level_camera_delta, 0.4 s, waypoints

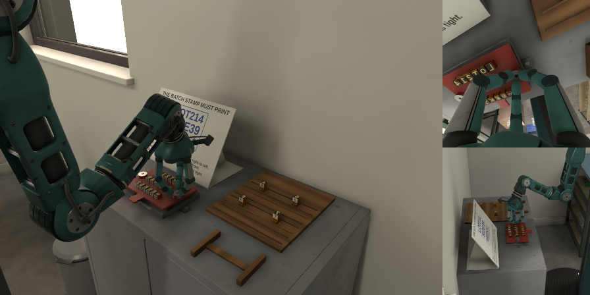R -116 470 733, 0 100 -1, -13 -1 -99, 14, tips 0 -15 152, 13 8 153, -15 8 154. Base. Camera 1426, 0 43 90, 100 0 0

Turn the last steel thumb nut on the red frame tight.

R500499500501396500499t500500500i500500500m501499499 B500500500
